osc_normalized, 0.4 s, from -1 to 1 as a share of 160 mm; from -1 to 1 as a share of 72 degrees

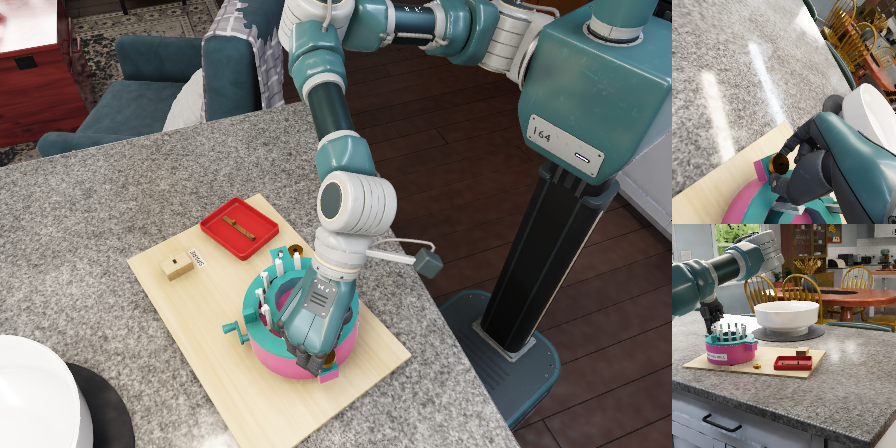R 608 28 108, -2 -6 -100, 92 40 -4, 12, tips 15 28 124, 15 66 126, 6 43 74, -10 40 66, -21 39 59. Base. Camera 785 282 721, -41 -52 -75, -78 62 -1

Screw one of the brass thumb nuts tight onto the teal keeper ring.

[0.000, 0.006, -0.002, -0.009, -0.030, -0.571, 1.00, 0.000, 0.047, -0.015, 0.008, -0.050, -0.015, 0.001, 0.001, -0.023, 0.001, -0.005, -0.023, 0.005, 0.000, -0.021, 0.000, 0.000, 0.000]
